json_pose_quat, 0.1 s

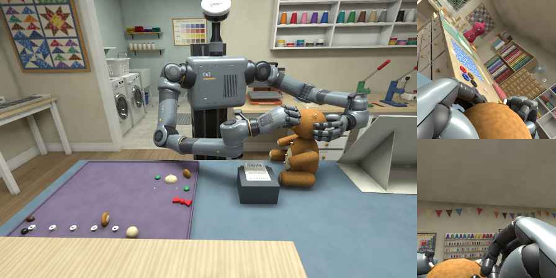R 505 147 239, -10 95 -29, 59 30 75, 0, tips 14 48 105, 24 44 105, 6 44 74, -13 40 66. L 502 227 215, -38 -92 -1, -92 38 2, 96, tips 17 20 119, 28 -93 126, 6 -98 126, -17 -92 122. Base. Camera 1067 -294 469, -88 22 -42, 24 97 -2
{"right": {"position": [0.505, 0.147, 0.239], "rotation": [0.224, -0.221, -0.773, -0.551], "gripper": 0.000, "thumb": [0.014, 0.048, 0.105], "index": [0.024, 0.044, 0.105], "middle": [0.006, 0.044, 0.074], "ring": [-0.013, 0.040, 0.066]}, "left": {"position": [0.502, 0.227, 0.215], "rotation": [0.588, 0.401, -0.588, 0.384], "gripper": 0.096, "thumb": [0.017, 0.020, 0.119], "index": [0.028, -0.093, 0.126], "middle": [0.006, -0.098, 0.126], "ring": [-0.017, -0.092, 0.122]}, "base": [0.000, 0.000, 0.000]}

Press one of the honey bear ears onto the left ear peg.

{"right": {"position": [0.506, 0.145, 0.240], "thumb": [0.017, 0.042, 0.108], "index": [0.025, 0.050, 0.109]}, "left": {"position": [0.503, 0.227, 0.215], "rotation": [0.587, 0.402, -0.588, 0.385], "gripper": 0.084, "thumb": [0.017, -0.016, 0.126], "index": [0.027, -0.065, 0.124], "middle": [0.005, -0.083, 0.126], "ring": [-0.020, -0.088, 0.122]}}
